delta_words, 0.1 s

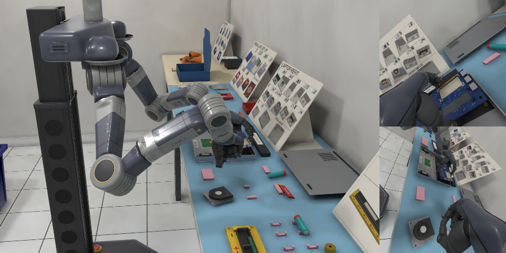R 92 508 998, 1 100 0, 41 0 91, 0, tips 17 41 106, 20 50 107, 7 45 63, -10 43 56, -22 42 51. L 179 576 1349, 20 98 -3, -98 20 -9, 81, tips 16 1 124, 24 -95 125, 7 -95 125, -10 -43 56, -22 -42 51. Base. Camera 620, 0 36 93, 100 0 0

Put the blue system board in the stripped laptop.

R right 0 open 1t503516489i503486489m500499501r500500500l500500500 L left 1 down 1 tipaway 1 close 15t500489501i500504501m500504500r500501500l500500500 B500500500
